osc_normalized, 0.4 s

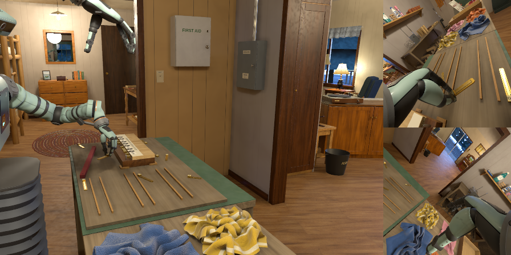R 379 -412 520, 0 0 -100, 100 0 0, 81, tips 13 -10 103, 18 89 104, 3 90 105. L 429 70 110, -12 -11 -99, -67 74 0, 1, tips 12 -30 105, 13 -50 106, 5 -37 57. Base. Camera 258 -1178 506, 39 89 -23, 92 -40 1

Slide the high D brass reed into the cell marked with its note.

[0.000, 0.000, 0.000, 0.000, 0.000, 0.000, -1.00, 0.000, 0.000, 0.000, 0.000, 0.000, 0.000, 0.000, 0.000, 0.000, 0.045, 0.209, 0.017, 0.068, -0.047, 0.802, 1.00, 0.000, 0.000, 0.000, 0.000, 0.000, 0.000, 0.000, 0.000, 0.000, 0.000, 0.000, 0.000]
